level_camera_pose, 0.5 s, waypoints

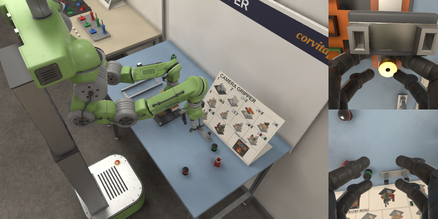R 117 951 704, 0 100 0, -45 0 89, 34, tips 18 -25 147, 18 25 147, -18 25 147, -18 -24 146. L 34 1068 951, 1 100 0, 84 -1 54, 25, tips 18 20 147, 18 -21 147, -18 -20 147, -18 23 147. Base. Camera 1174, -1 77 64, 100 1 0
R529738426500600500455500589034t500500500i500500500m500500500r500500500 L509767488501600500584499554025t500500500i500500500m500500500r500500500 B500500500

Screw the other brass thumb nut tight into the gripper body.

R530738425500600500455500589034t499499500 L517768486500600500584500554023i500501500r500497499 B500500499
